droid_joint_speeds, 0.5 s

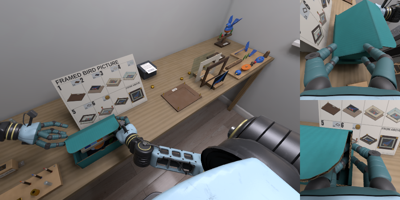R joints -10 24 -40 118 -50 -46 151, 476 -104 118, 95 6 -30, 9 -99 8, 0, tips 19 -6 131, 19 10 132, -19 8 132, -19 -9 131. L joints 62 25 -66 40 120 -90 13, 536 114 141, -29 -78 -56, -92 7 38, 60, tips 19 38 132, 19 -38 131, -19 -38 131, -19 38 131. Torso joints 761. Base. Head -34 49. Camera 117 -44 658, 54 -37 -75, -56 -83 0

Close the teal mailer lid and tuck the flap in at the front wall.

[-0.37, 0.12, -0.04, 0.29, -0.29, -0.05, 0.11, 0.85, 0.000, -0.022, -0.001, 0.000, 0.014, 0.000, 0.000, 0.017, -0.001, 0.000, -0.015, 0.000, -0.01, 0.02, 0.00, 0.04, -0.01, 0.03, 0.02, 0.47, -0.002, 0.000, -0.002, 0.000, 0.000, 0.000, 0.000, 0.000, 0.000, 0.000, 0.000, 0.000, 0.000, 0.000, 0.000, 0.000, 0.00, 0.00]
